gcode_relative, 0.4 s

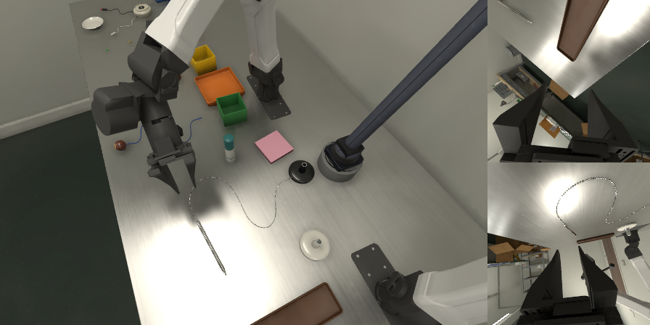R 376 -51 83, -1 77 -64, -100 1 2, 34. L 320 334 103, 52 -35 -78, -19 84 -50, 75. Camera 335 197 563, -18 -46 -87, -93 37 -1

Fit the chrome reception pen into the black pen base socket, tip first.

T1 G91 G1 X3.3 Y46.1 Z-12.1 A-2.3 B-1.2 C9.7 S34.0
